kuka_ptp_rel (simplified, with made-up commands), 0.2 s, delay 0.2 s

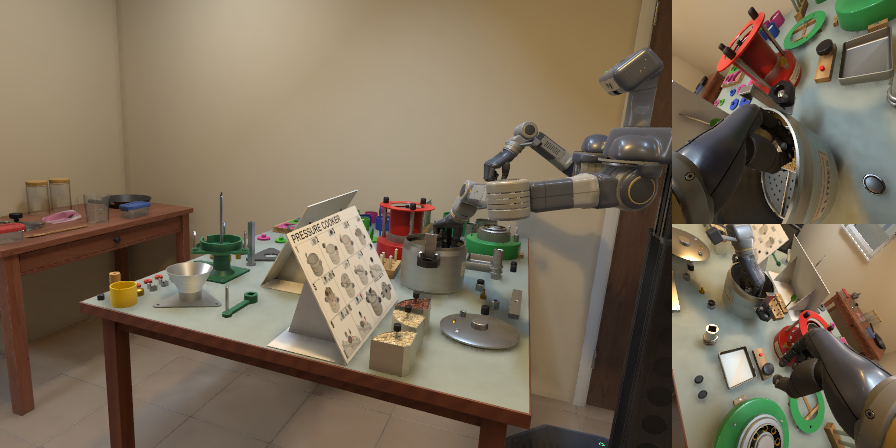R joints 93 83 -57 108 108 -89 -19, 370 -340 292, 0 0 -100, 79 61 0, 6, tips 15 32 125, 16 61 125, 6 44 74, -10 40 66, -22 39 59. L joints 27 83 -97 95 67 -47 23, 492 -27 110, 4 -1 -100, -61 80 -3, 6, tips 15 -35 124, 24 -53 125, 7 -59 125, -10 -43 56, -22 -42 51. Torso joints 559. Base. Camera 369 1457 493, 32 -92 -21, -94 -33 4

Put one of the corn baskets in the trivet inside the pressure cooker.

R: GRIP(5.8)
L: PTP_REL {A1 -0.07, A2 -0.04, A3 -0.01, A4 -0.13, A5 0.01, A6 0.03, A7 -0.06}
L: GRIP(0.0)
L: SET_thumb({thumb_x -0.7, thumb_y 10.3, thumb_z 3.0})
L: SET_index({index_x 1.2, index_y -2.7, index_z 1.0})
L: SET_middle({middle_x 0.1, middle_y -6.1, middle_z 3.2})
